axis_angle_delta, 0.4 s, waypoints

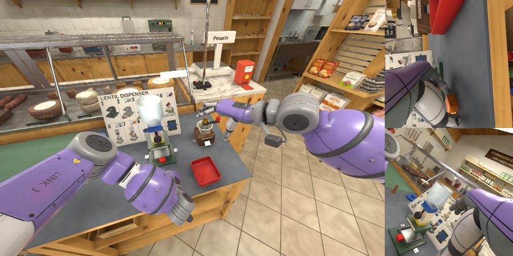R 458 -67 317, 28 38 -88, 53 70 47, 96, tips 15 -12 123, 21 106 124, 4 106 125, -13 107 122. L 413 133 15, 25 72 -64, -95 32 0, 27, tips 16 -18 124, 15 -76 125, 6 -43 74, -10 -40 66. Base. Head 0 41. Camera 134 0 595, 75 0 -66, 0 -100 0

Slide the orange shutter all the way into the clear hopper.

right position: 0.0 0.0 0.0; thumb: 0.0 0.0 0.0; index: 0.0 0.0 0.0; ring: 0.0 0.0 0.0
left position: 0.0 0.0 0.0; rotation: -0.71 0.37 -0.60 0.1; gripper: 1.9; thumb: -0.1 -0.6 0.0; index: -0.1 0.6 0.0; middle: 0.0 0.0 0.0; ring: 0.0 0.0 0.1
base: 0.0 0.0 0.0
head: -0.5 -0.7
